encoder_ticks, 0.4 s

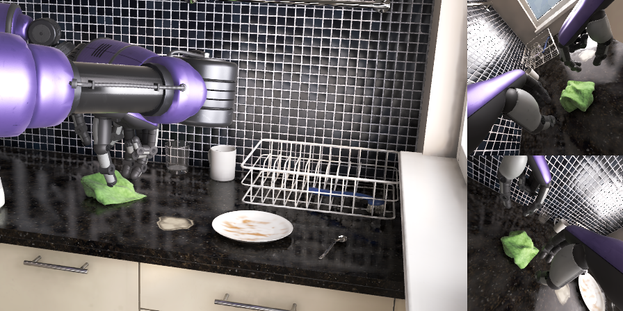R joints 85 -12 -93 89 -135 80 -100, 596 333 100, 1 1 -100, 90 43 1, 44, tips 26 47 218, 41 117 220, 11 117 219, -17 70 116, -37 69 104. L joints 78 90 -82 117 89 -48 -3, 626 577 135, 0 0 -100, -87 50 0, 45, tips 26 -47 218, 41 -117 220, 11 -117 219, -17 -70 115, -37 -69 104. Torso joints 506. Camera -12 -1170 614, 52 81 -27, 85 -53 4
3014,1913,985,3064,517,2959,913,44,26,47,218,41,117,220,11,117,219,-17,70,116,-37,69,104,2940,3071,1115,3382,3061,1507,2010,45,26,-47,218,41,-117,220,11,-117,219,-17,-70,115,-37,-69,104,506

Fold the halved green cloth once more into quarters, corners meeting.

2969,1831,968,2973,451,2963,948,44,26,47,218,41,117,220,11,117,219,-17,70,116,-37,69,104,2941,3071,1116,3382,3062,1507,2011,45,26,-46,218,41,-117,220,11,-118,219,-17,-70,115,-37,-69,104,506
